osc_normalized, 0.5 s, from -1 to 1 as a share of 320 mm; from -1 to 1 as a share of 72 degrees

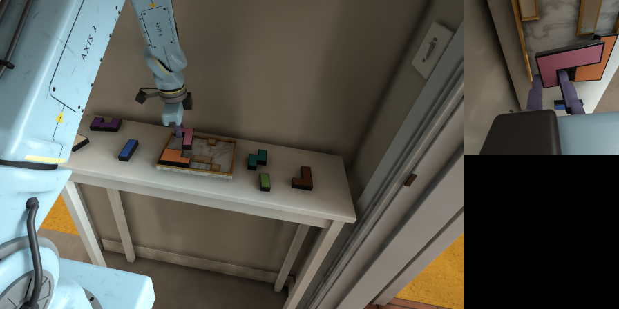R 587 -27 914, 3 -14 -99, -98 -18 0, 24. Camera -17 -231 1351, 77 7 -64, 16 -98 9

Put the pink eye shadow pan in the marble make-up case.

[-0.005, -0.024, -0.025, 0.001, -0.001, -0.082, 0.43]
